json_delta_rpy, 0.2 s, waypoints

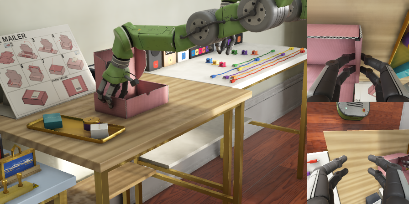R 570 -241 952, 0 34 -94, 2 94 34, 49, tips 18 -33 146, 18 32 147, -18 33 146, -18 -33 146. L 727 209 829, 37 -1 -93, 1 100 0, 4, tips 19 10 147, 18 -10 147, -18 -10 146, -18 10 146. Base. Camera -415 1338 1316, 61 -73 -29, -77 -64 -3

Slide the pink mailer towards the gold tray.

{"right": {"position": {"x": -0.2, "y": -0.2, "z": -0.1}, "rotation": {"roll": 0.0, "pitch": 0.1, "yaw": 0.0}, "grip": 0.40, "thumb": {"thumb_x": 0.0, "thumb_y": 0.1, "thumb_z": 0.2}, "index": {"index_x": 0.0, "index_y": 0.3, "index_z": 0.1}, "middle": {"middle_x": 0.0, "middle_y": 0.6, "middle_z": 0.1}, "ring": {"ring_x": 0.0, "ring_y": -0.6, "ring_z": 0.1}}, "left": {"position": {"x": 3.4, "y": 2.8, "z": -0.2}, "rotation": {"roll": 0.1, "pitch": -0.2, "yaw": 0.1}, "grip": 0.00, "thumb": {"thumb_x": 0.0, "thumb_y": -2.6, "thumb_z": -1.0}, "index": {"index_x": 0.0, "index_y": 3.9, "index_z": -1.0}, "middle": {"middle_x": 0.0, "middle_y": 4.5, "middle_z": -1.0}, "ring": {"ring_x": 0.0, "ring_y": -3.5, "ring_z": -0.5}}, "base": {"forward": 0.1, "left": 0.1, "turn_left": 0.0}}
